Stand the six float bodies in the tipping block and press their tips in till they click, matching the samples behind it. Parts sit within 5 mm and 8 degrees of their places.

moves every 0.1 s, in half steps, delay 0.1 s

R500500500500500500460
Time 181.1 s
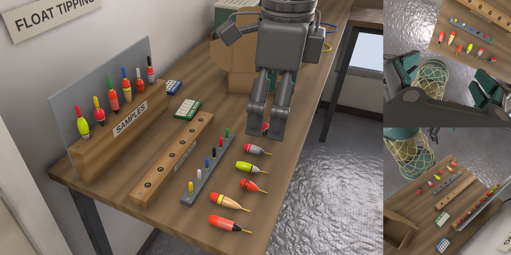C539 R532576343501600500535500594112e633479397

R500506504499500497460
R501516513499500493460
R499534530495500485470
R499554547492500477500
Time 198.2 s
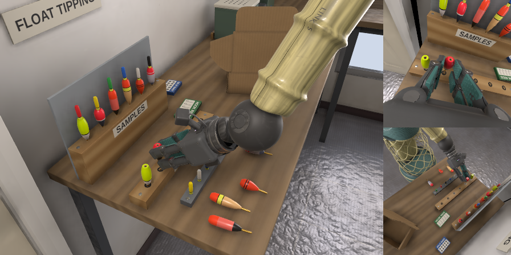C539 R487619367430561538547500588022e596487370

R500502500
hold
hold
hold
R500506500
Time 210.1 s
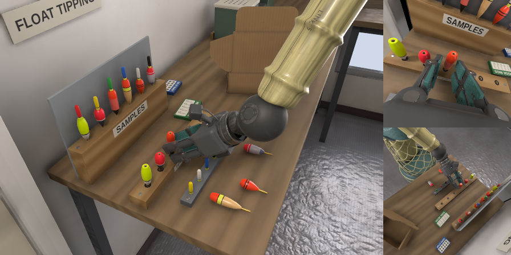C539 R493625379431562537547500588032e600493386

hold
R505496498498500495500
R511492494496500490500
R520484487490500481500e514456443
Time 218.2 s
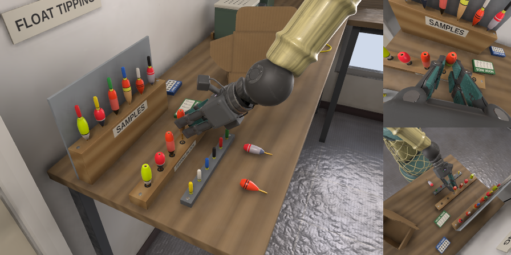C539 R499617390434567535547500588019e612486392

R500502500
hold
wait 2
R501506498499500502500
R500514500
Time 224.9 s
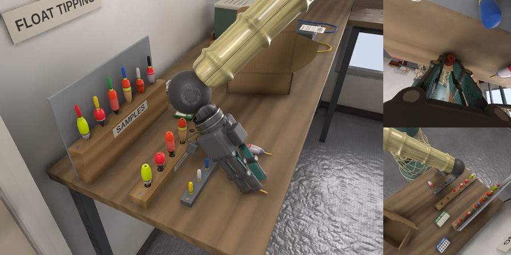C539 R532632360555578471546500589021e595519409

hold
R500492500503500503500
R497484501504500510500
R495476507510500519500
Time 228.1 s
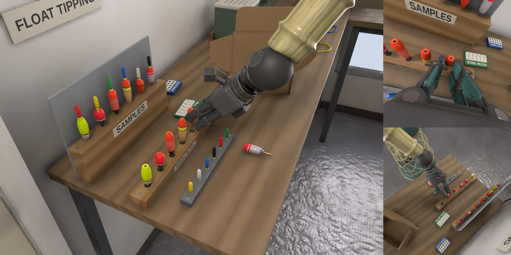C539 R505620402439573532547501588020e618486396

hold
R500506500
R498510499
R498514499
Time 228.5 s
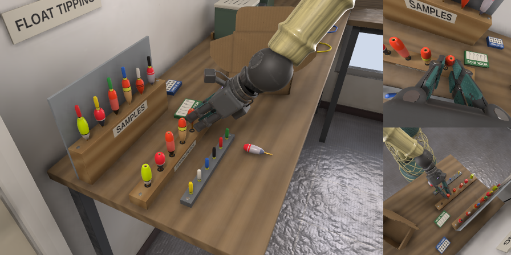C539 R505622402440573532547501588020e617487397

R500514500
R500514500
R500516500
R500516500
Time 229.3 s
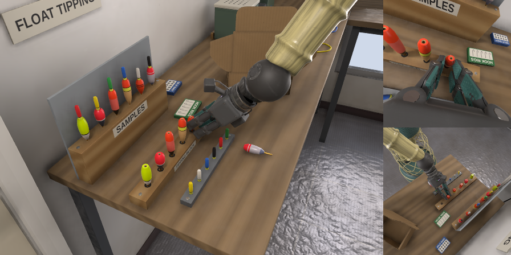C539 R505627402439573532547501588020e615492402

R500500500498500499515
hold
R500500500500500500500
hold
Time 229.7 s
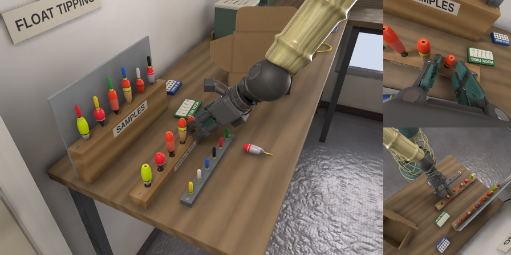C539 R505627402439573531547501588036e615492402

hold
hold
hold
R506496496498500495500
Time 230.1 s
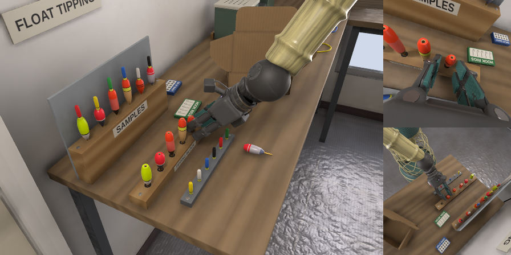C539 R505627402439573532547501588036e615492402

R512492492496500490500
R520484488493500484500e495454431
R527482487490500481500e490444406
R524480488490500481500e486446395
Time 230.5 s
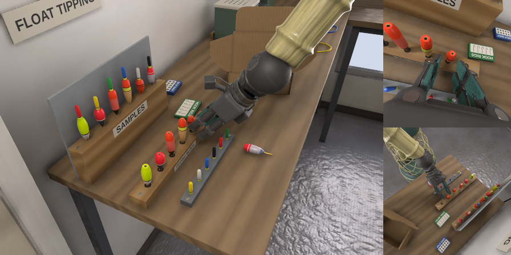C539 R509625400446579528547500588036e615486393

R520484488491500484500e485462412
R514488493493500486500e500482463
R513492494494500487500e522500526
R517494496493500486500e533512563
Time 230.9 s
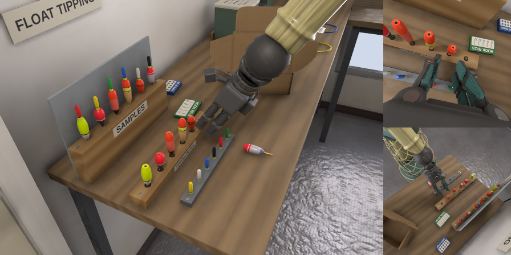C539 R512622398455586523547500588036e613478378

R519492495491500484500e538518571
R526486489490500477500e547528588
R534484485486500471500e551540600
R539482488483500467500e541542592
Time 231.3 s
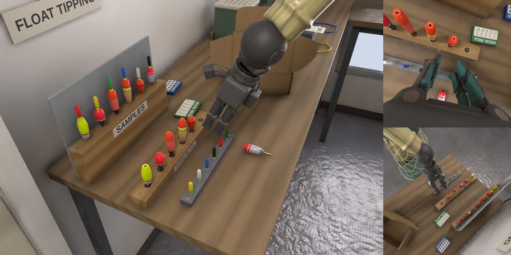C539 R518619396469593517547499588036e622482393

R539482488481498467500e528540571
R536482484481498467500e515536553
R536484486484500465500e505534541
R536486491484500465500e497530529
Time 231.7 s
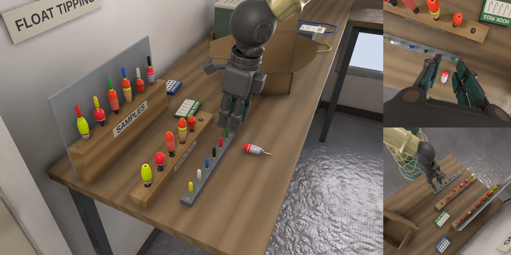C539 R526615393493600503546500589036e629490408

R536490491484500465500
R534492490484500465500
R530498490484500465500
R527504491484500465500
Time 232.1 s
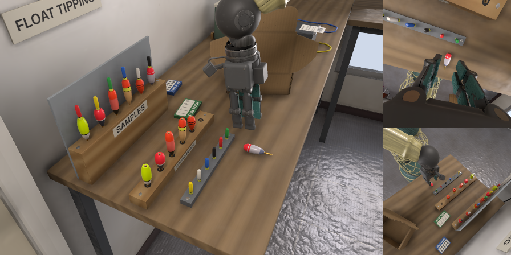C539 R533613391515599492546500589036e627495413

R525514493484500465500e462538515
R517528494483500467500
R512542498485500468500
R504546500488498471500
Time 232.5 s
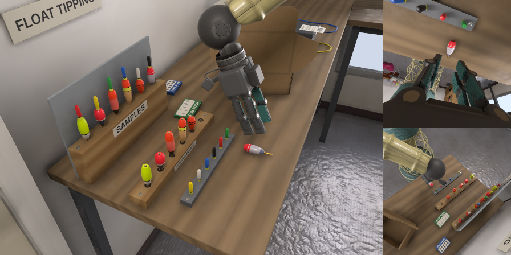C539 R538617389541588478546501589036e619503416

R503542499489498478500
R503528499493500486500
R503516499497500492500
R501506498500500496500
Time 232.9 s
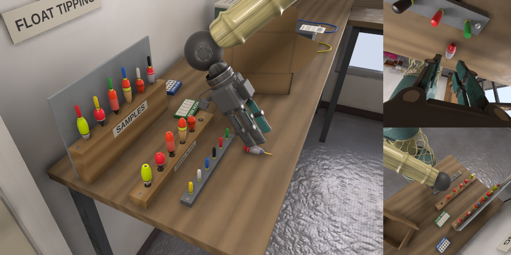C539 R539624389553580473545500589036e609512416

hold
hold
R500502500
R498510499498498499500
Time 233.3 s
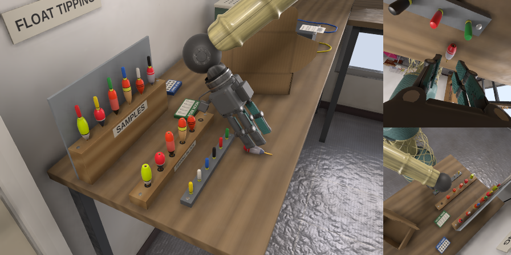C539 R539625389555579472545500589036e608513416

R496520499499498497500
R496524499e486520503
R498526499
R500520500
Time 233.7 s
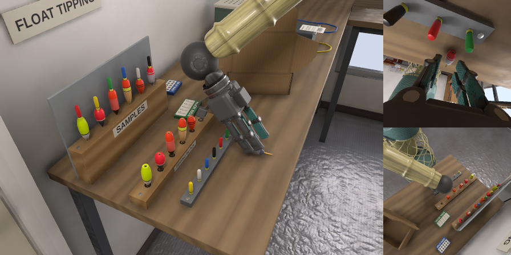C539 R538630389556578473544500590036e605516416

R501512498
R501504498
hold
R500500500500500500480
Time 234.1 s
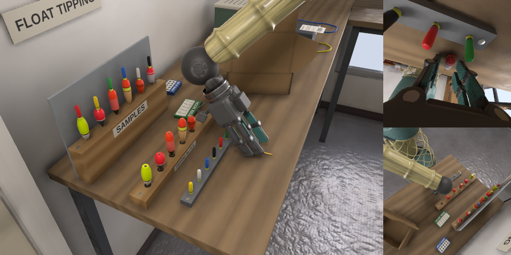C539 R538632389556578473544500590036e604518417

hold
hold
hold
hold
R500498500500500500494
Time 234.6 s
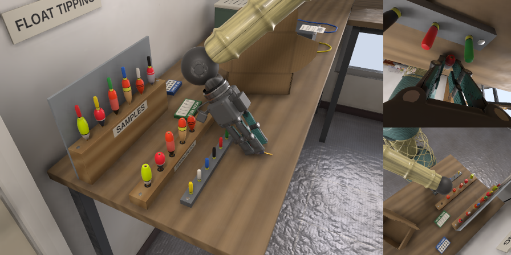C539 R538632389556578473544500590019e604518417

hold
hold
R501500498
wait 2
R500492500502500505500
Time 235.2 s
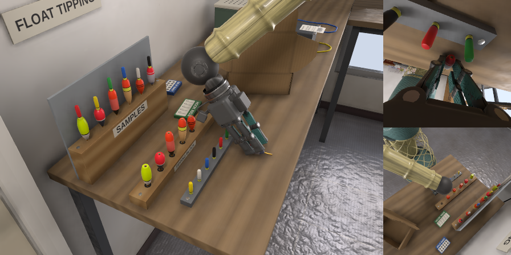C539 R538632389556578472544500590019e604518417

R498484499504500510500
R497472501508500518500
R494466504514500525500
R490466509516500530500
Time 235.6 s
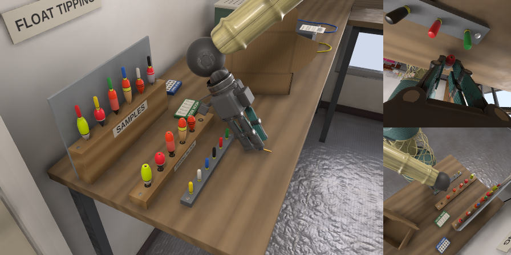C539 R538629390550583475544500590019e608513417

R487470512517500533500e554456500
R483476517516500535500
R480480518516502535500
R479482520517502533500
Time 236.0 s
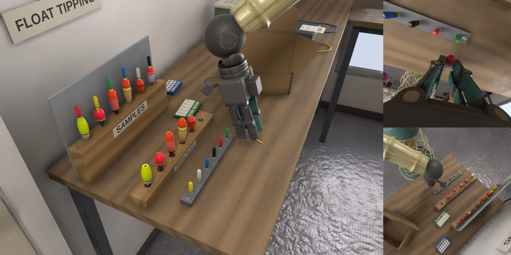C539 R535623392528595486544500590019e620503416

R477484519517500533500
R477486521517500533500e535470493
R476488523517500533500
R475490525516500535500
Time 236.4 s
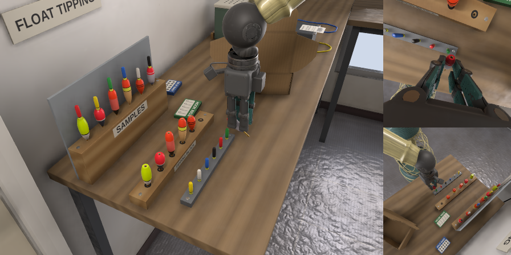C539 R529619398500600500545500589019e628496414

R475490525516502535500
R475492525517502533500
R475492525517502533500
R473492524517502533500e487452430
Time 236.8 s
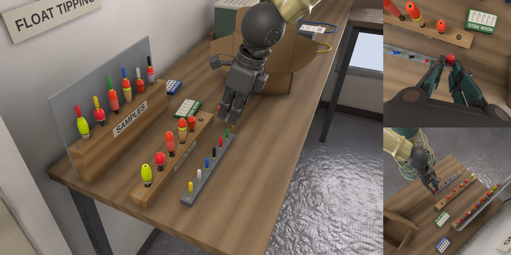C539 R524618403475596512546500589019e632488408

R477494521518500531500e468448408
R481494516514500525500e462456407
R487496510509500516500e466470424
R492498510508502512500e467478431
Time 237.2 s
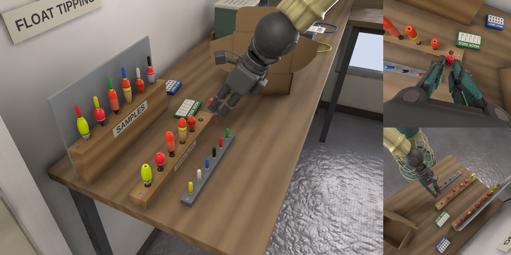C539 R519616407457587522546500589019e627478391

R492500510506500511500e470484441
R491498507506500511500e485496477
R491502507506500511500e511514537
R489504511507500516500e539538602
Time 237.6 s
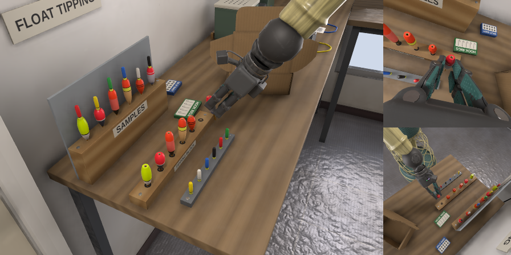C539 R517616409449582527546500589019e621475381

R486502514510502519500e547552624
R484500513509502521500e540556611
R479504509509500521500e534570608
R479508509511500522500
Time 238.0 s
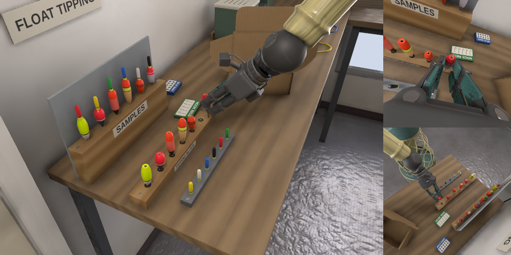C539 R514617412439573532547501588019e629484402

R486508509510500519500
R491506505506500513500
R496504499
R499504497
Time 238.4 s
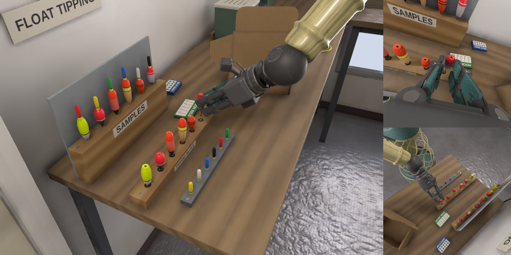C539 R511619413432563536547501588019e633497418

R500506500
hold
R500502500
hold
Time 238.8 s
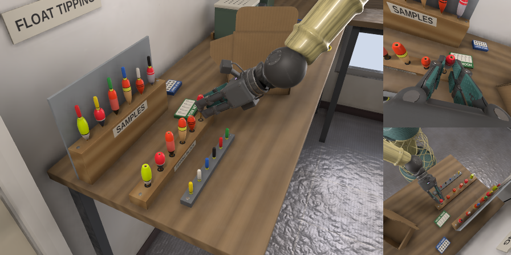C539 R511620413431563536547501588019e633498419

hold
R500506500
R500514500503500499500
R498520499
R499520497
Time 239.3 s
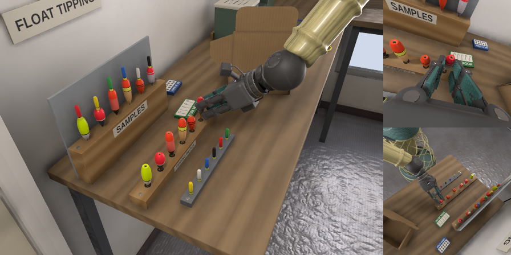C539 R511622414432563537547500588019e632499420

R501520498
R501516498
R500510500
hold
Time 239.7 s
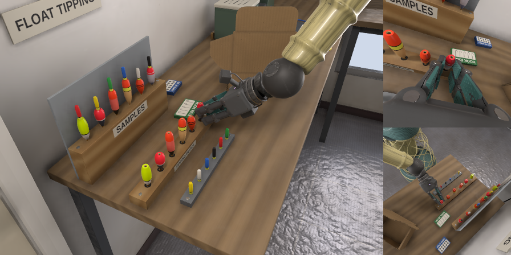C539 R511626413432563537547500588019e630503422

hold
R500502500498500499515
hold
hold
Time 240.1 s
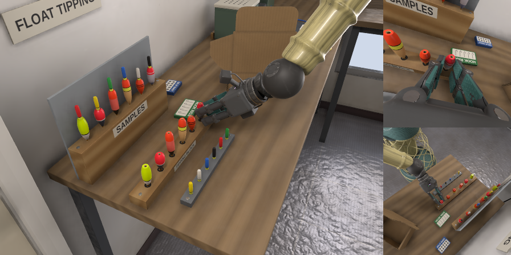C539 R511626414432563536547501588031e630504422

R499498497
hold
hold
hold
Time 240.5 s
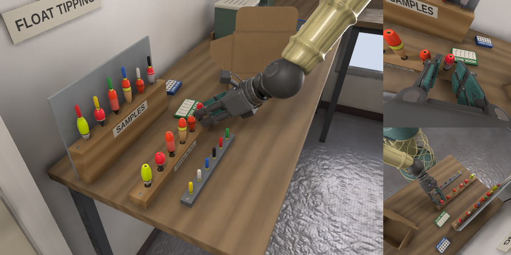C539 R511626413432563536547501588034e630503422

R506488496500500496500
R512478492497500492500e503456465
R514468480491500484500e497428432
R517464473490500477493e487408398
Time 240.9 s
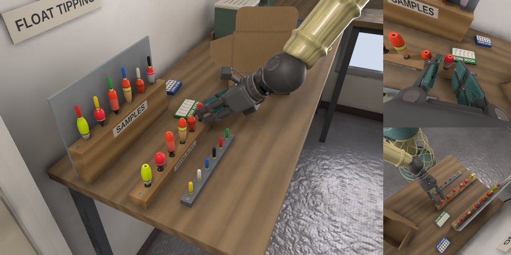C539 R513623412435567535547501588034e630499419

R513468468488500476500e478414388
R508480469487500478500e470432391
R503486471489500478500e465446393
R500490472490500481500e470464419
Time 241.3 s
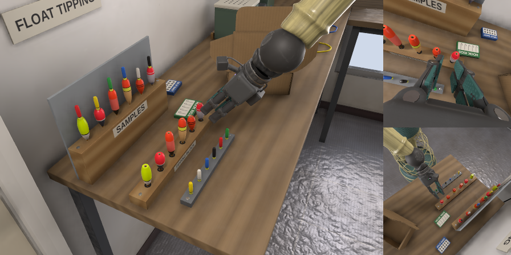C539 R515618406447580528547500588027e626482397

R498492473491500484500
R499496476491500484500
R500500474490500481500
R501504464486500475500e508536561
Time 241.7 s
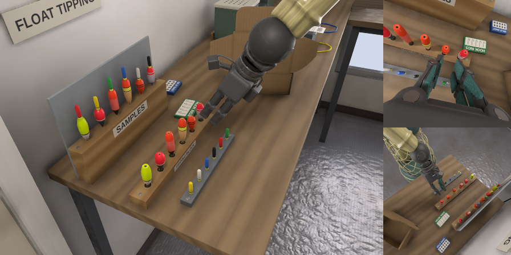C539 R515616401456587523547500588027e623478389

R500508457485500473500e495542556
R499520459486500475500
R500536474490500481500
R500548489
